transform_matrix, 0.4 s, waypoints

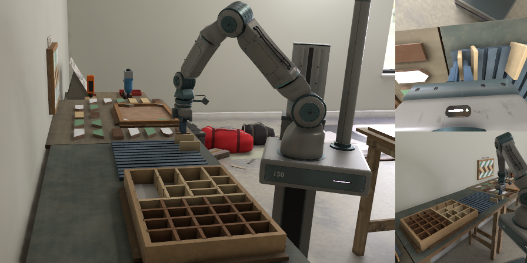R -73 -461 30, 0 0 -100, 89 46 0, 10. Base. Camera 1538 -55 502, -94 -20 -26, -22 97 5
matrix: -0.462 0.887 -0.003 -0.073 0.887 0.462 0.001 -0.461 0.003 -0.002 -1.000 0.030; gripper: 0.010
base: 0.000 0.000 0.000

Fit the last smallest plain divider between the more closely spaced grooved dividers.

matrix: -0.462 0.887 0.001 -0.073 0.887 0.462 -0.006 -0.461 -0.006 -0.002 -1.000 0.038; gripper: 0.000
